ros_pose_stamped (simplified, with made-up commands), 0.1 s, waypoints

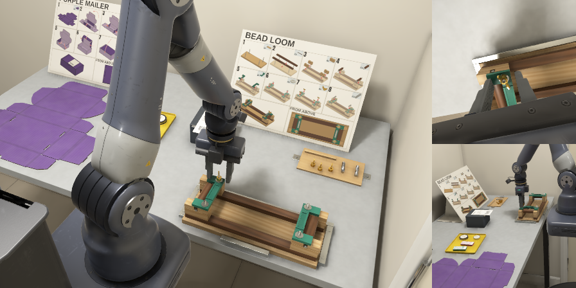R 355 -86 93, 0 0 -100, 7 -100 0, 39. Base. Camera -317 -341 789, 72 28 -64, 38 -92 2
pose: {position: {x: 0.3553, y: -0.0860, z: 0.0930}, orientation: {x: -0.999, y: -0.034, z: 0.002, w: 0.001}}
gripper: {position: 0.0392}
base: {forward: 0.0000, left: 0.0000, turn_left: 0.000}

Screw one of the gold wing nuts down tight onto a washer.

pose: {position: {x: 0.3559, y: -0.0856, z: 0.0933}, orientation: {x: -0.958, y: -0.288, z: 0.003, w: 0.001}}
base: {forward: 0.0006, left: 0.0004, turn_left: 0.000}
